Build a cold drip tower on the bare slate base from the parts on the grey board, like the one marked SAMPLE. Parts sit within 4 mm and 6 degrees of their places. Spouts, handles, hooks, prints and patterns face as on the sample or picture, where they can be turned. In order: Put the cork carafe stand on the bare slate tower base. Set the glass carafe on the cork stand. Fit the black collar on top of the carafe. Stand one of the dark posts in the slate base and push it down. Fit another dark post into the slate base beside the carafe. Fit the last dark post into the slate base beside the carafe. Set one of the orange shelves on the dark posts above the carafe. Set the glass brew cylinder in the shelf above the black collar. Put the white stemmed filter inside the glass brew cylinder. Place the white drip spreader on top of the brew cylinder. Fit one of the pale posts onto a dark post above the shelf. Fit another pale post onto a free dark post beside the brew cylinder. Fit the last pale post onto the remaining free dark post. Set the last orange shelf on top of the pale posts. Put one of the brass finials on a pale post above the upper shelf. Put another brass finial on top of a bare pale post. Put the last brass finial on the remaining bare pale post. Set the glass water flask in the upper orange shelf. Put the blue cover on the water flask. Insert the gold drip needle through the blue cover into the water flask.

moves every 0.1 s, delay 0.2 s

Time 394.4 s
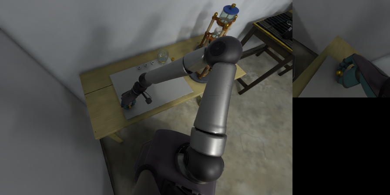C563 R472682326496600498409495459016t514531625i524562626m506562625r490540566l479539559e558570323

Rt503525492i498488497m499491496r500500497l501500497
Rt502522492
R500499499t502521492i498487495m499490495r500500497l501501497
Rt503521492r500500497l501501497
hold
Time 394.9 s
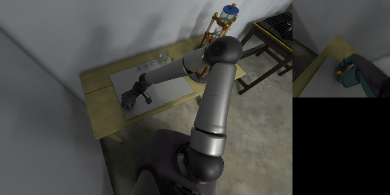C563 R472682326496600498409495459012t515534624i524561626m506561625r490540563l479539557e558570323

R500498499i497488496r500500497l500500498
R501491499
R503483501500501500500m500491496r500501497l500500498
R509471505500503500500
R517463511500505500500e515472477
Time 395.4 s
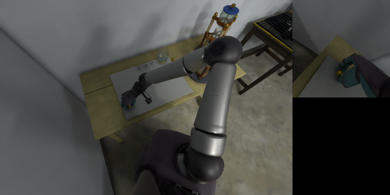C563 R472682326496600498409495459012t514534624i524561626m505560624r490540559l479540554e558570323

R529458519500509500500i498487495r500501499l500501499
R538456525500512500500t503524491i498485495m500489496
R545458531500514500500t504527489i497484494m500488495
R549460533500515500500t504529487i497483493m500487494r499501499l500501499
R550464534500515500500
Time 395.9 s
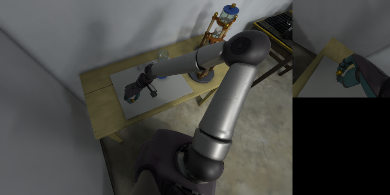C563 R480666332496600498405495468012t514534624i524560626m506560624r490541557l479541552e566558313

R551465535500516500500
R551467535500516500500r500501499
R552468536500516500500
R553469536500516500500
R553470536500516499500t506528488
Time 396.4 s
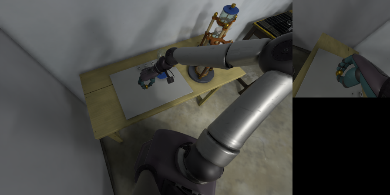C563 R501651347495600499401495491011t514534624i526559625m507560625r490542556l478542551e577550298

R554470536500517499500
R553471536500517499500
R554471536500517500500
R554472536500516500500
R554472537500516500500
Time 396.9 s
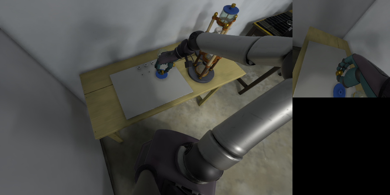C563 R524638363495600500401495516011t514534624i526559625m507560625r490543556l478542551e582546289

R554473537500517500500t507529487i495484493
R553473537501517500500
R554474537501517499500
R554474537501517499500
R554475537500517499500
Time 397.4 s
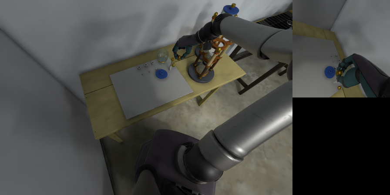C563 R547626380495600501408495540011t515534624i525560625m507560625r490543556l478542551e584547288

R554476537500517500500
R554476537500517500500
R554478537500517500500t504528488i496482493
R552480536501516500500
R545485531501514499500
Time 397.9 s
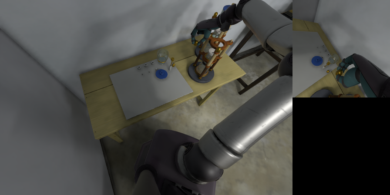C563 R571615396496600502421495562011t516534624i524561625m507560625r490543556l478542551e586552294

R537490525501512499500
R526497518500509499500
R518503511500506500500
R509504506
hold
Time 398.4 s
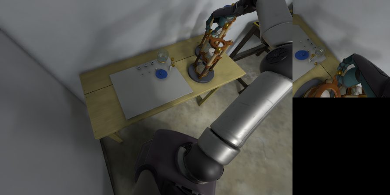C563 R590610409497600503435496576012t516534624i524561626m507560625r490543556l478542551e587562304

hold
hold
R501501499499500502500
R502503500499500504500t503528488
R502506500498500504500
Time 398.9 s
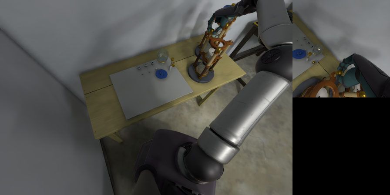C563 R592611411497600503437496578012t516534624i524561626m507560625r490543556l478542551e588564306

R502506500499500503500
R501506499
R500506498
hold
hold
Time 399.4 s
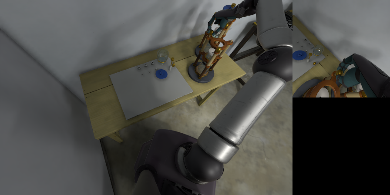C563 R593614411492600501438494578012t516534624i524561626m507560625r490543556l478542551e589567307

hold
R500504499
R500506499
R500508499
R500508499t502528488
R500509499
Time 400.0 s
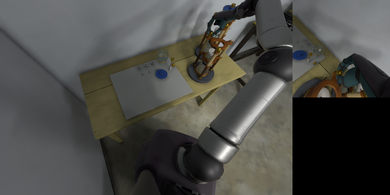C563 R592615411492600501438494578011t516534624i523561626m507560625r490543556l478542551e589567307

R500509499
R500507499
hold
hold
R500502499t502521492i498487495m499490495
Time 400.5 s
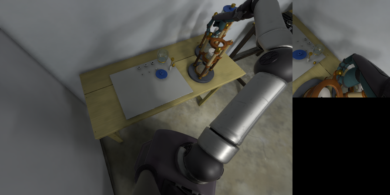C563 R592617412492600502438494578011t515534624i523561626m507560625r490543556l478542551e590567307

R500499499500500500500t501507498i499495499m500496499
R500498499t500499500i500501500m500501500
Rt500497500i500503500m500504500
Rt500496500i500505500m500505500
Rt500494500i500506499m500507500r500500503l500499504
Rt500496500i500504499m500504500r500499504l500499503
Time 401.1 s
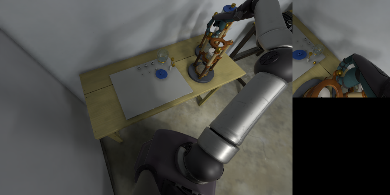C563 R592617411492600502438494578017t515531624i524563626m506563625r490543556l478542551e590567307

R500498499i500501500m500501500r500498507l501498506
R500492499r500499504l500500503
R499484499r500501504l500500503
R497473499500501500500m500500501r500500502l500500502
R493468499t500498501i500502500m500502501r500500502
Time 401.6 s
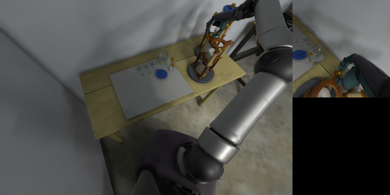C563 R593615411492600502438494578026t515527624i524567626m506567625r490541562l478540556e590567307

R483474499500502499500t500498500
R472488500501504499500r500499501l501500501
R458508500501505498500r500499501
R451524500501506498500
R449539500500506498500r500500501l500499501
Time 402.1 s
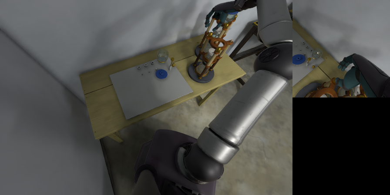C563 R586606412493600503440494580029t514525624i524569626m506569626r490541565l479540559e586563306

R452547501500506499500r500500501
R457553501501505499500
R461556501501505499500
R467560500501504499500
R470562500500504499500
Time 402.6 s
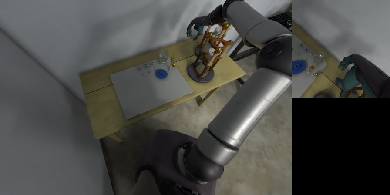C563 R566624413496600503447495585029t514525624i524569626m506569626r490540566l478539560e580555303

R476564499500503499500
R480565499
R486564499501502499500
R490561499
R494551499
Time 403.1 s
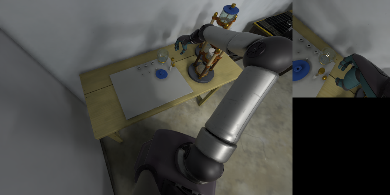C563 R554652413497600503451496587029t514525624i524569626m506569626r490540566l478539560e578560309

R497540499
R499528499
R500520499
R500511499
hold
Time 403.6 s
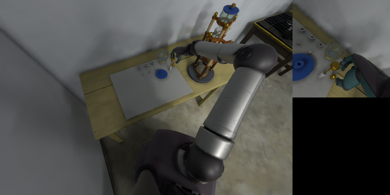C563 R552671413498600504452496588029t514525624i524569626m506569626r490540566l478539560e579571316

R500500499
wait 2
R501503498
R502508498
R502515497
R502519498t501504501i500494500m500494500
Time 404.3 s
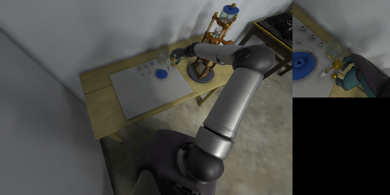C563 R552674413498600504452495588029t514525624i524569626m506569626r490540566l478539560e580573317

R501518499
R500514499t500505500i500494500m500494500
R500508499500500500500t500506500i500494500m500494500
Rt500506500i500494500m500494500
Rt500501500i500494500m500494500
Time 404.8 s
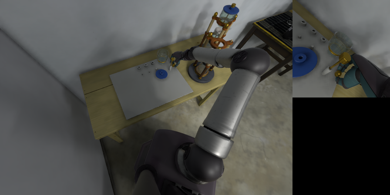C563 R552681413498600504452496588020t515528625i524563626m506563626r490540566l478539560e582577319

Rt501511496i499494498m499495497r500500499l501501499
Rt503523491i498490495m499490494r500500497l501500497
Rt504533486i497487494m499487492l501500497
Ri497486494r500500497l501500497
Ri497484494m499486493r500500497l501500497
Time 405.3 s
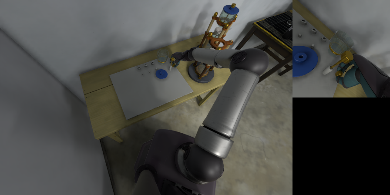C563 R552682413498600504452496588013t515531624i524559626m506558625r490540565l479539559e582578319

Rr500500497
Rr500500497l500500498
Rt503528488r500500497l500500498
R501498499i495482493l500501498
R501492499
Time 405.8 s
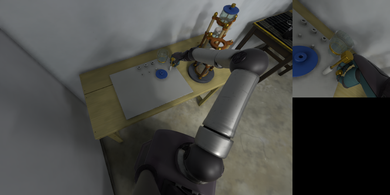C563 R552682413498600504452496588009t515534623i526560626m504557625r490540560l479539554e582578319

R500483499r500501498l500501499
R500470499
R500458499
R501445499i496481492r499501499l500501499
R501436499
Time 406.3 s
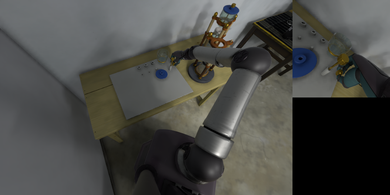C563 R552678413498600504452496588009t514534623i525561626m504557625r491541557l479540552e581575317

R501431499
R503430498r500502499
R506430498
R511431497e490474480
R518433496e493478481
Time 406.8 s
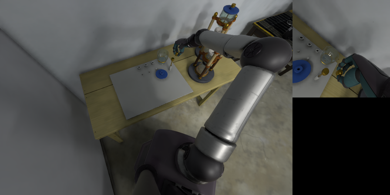C563 R553652413498600504452495588009t514534623i525560626m504557625r490542556l478541551e577560310

R525436494
R534440492
R541444491
R548452489
R554458488t505527489i495480492
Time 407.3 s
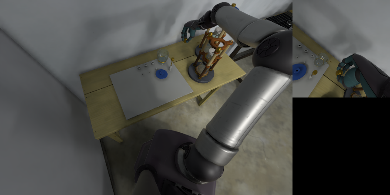C563 R561623411498600504452495588009t514534623i525560626m504557625r490543556l478541551e575551301

R559467487
R563474486
R566483486
R567490486
R567499486
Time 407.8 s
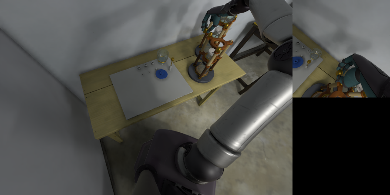C563 R584606407498600504452495588009t514534624i526559626m504557625r490543556l478541551e581550296

R564506486
R554512488t506528488i494480491m501488494
R543514490
R529515493
R518514495
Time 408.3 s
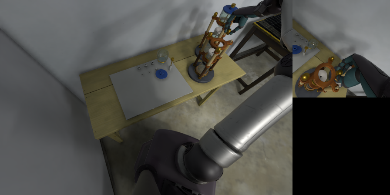C563 R611606401498600504452495588009t514534624i525559626m504557625r490543556l478541551e592558296

R509509497
hold
Rt503528488i497479491m501490495
R499499499
hold
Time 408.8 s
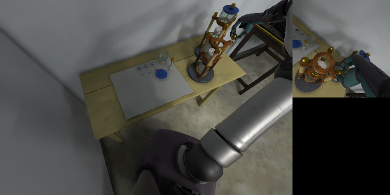C564 R619610398498600504451495587010t516534624i523561626m505556625r490543556l478541551e596561295

hold
R499501499
R500503500501500501500
R500505500t501528488m500491495
R500506499
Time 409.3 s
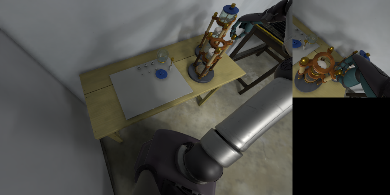C563 R620611399498600504452496588011t516533624i522562626m506557625r490543556l478541551e596562297

R500506499501500500500
R500505498
R500503499
hold
hold
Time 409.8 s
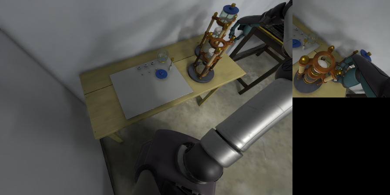C563 R620614400497600505452494587011t516534624i522562626m505557625r490543556l478541551e597563296

R499503499t500527488
R500506499
R500508499
R500508499
R500509499
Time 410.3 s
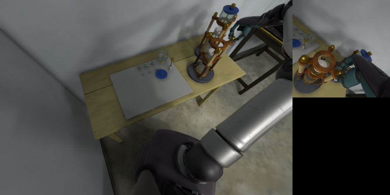C563 R620615400497600506452494587011t514534624i522561626m505557625r490543556l478541551e597563296

R500510499
Rt507527489m500490496
hold
hold
R499502499t504514496i500489496m500495498
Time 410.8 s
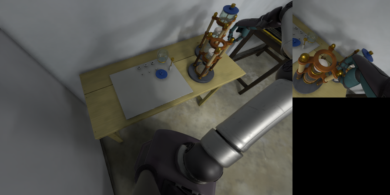C563 R620617400497600506452493587010t509534623i521560625m506557625r490543556l478541551e597563296

R499499499t499500500i500499500m499500500
Rt499498500i499502500m500502500
Rt500497500i499504500m500504500
Rt502495500i500507500m500509500r500499502l500499502
Rt505494501i501506500m500509500r500497503l501497503
Rt505496501i502503500m500505500r500499505l500498505
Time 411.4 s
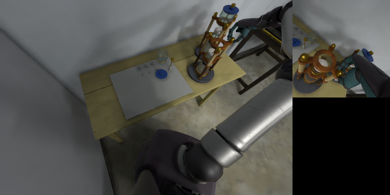C563 R620617400497600505452494587016t509531623i521563626m506560625r490543556l478541551e597563296

R499497499t504499500r500499503
R499491499i501499500r500500502l500500502
R499483499t501501500r500500504l501500502
R498475499
R494471500t500493501i500506500m500507501
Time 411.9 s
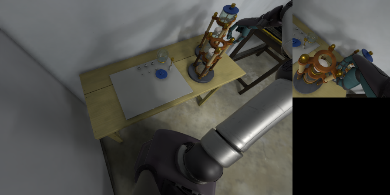C563 R620616400497600505452494588026t514527624i523567626m506567625r490541561l478539556e597563296

R482475504500498500500t500481500i500519499m500519500r500500502l500500502
R467483508500496500500t500470500i500529500m500529500
R450494512499494500500t501471499i500529499m500529499
R440502514499494499500t501480499m500519500r500499501
R434507516499493499500
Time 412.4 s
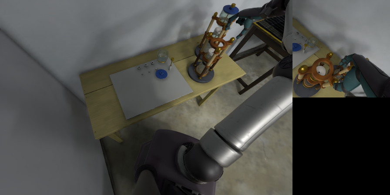C563 R613606402497600505450494586072t514504625i523591626m506590626r490541565l479539559e594561297

R433512516499493499500
R433516516499493500500
R434519516499493500500
R435522516500493499500
R436524516500493499500
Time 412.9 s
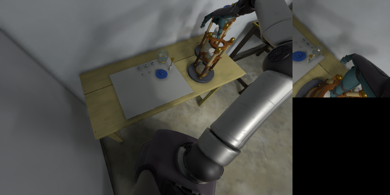C563 R585611409498600503441496581096t515490624i523603625m507604626r490540566l479539559e585557301

R437526515500493499500
R438529515499493500500
R440532515499493499500
R442536514499493499500
R445539513500494499500
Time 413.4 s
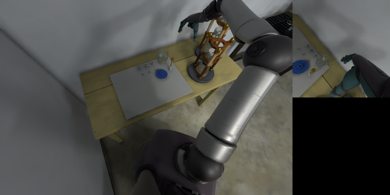C563 R558622416499600501433498574096t515490624i523603625m507604626r490540566l479539559e576559309

R449543512500495500500
R455548511500495500500
R463550509500496500500
R474547506
R485539503501498500500
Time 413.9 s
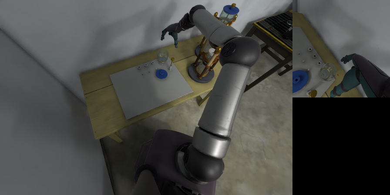C563 R535641422500600500427500568096t515490624i523603625m506604626r490540566l479539559e568568319

R493529501
R497520500
R499511499500500500500
hold
hold
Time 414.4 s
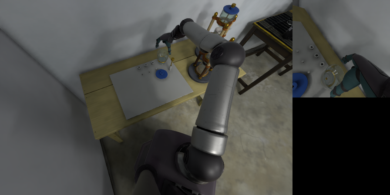C563 R529656424500600501425500566096t515490624i523603625m506604626r490540566l479539559e565576325

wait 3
R502503498
R502507497
R502514496
R501518497t500507501i500494501m500496500
R501518498i500493501
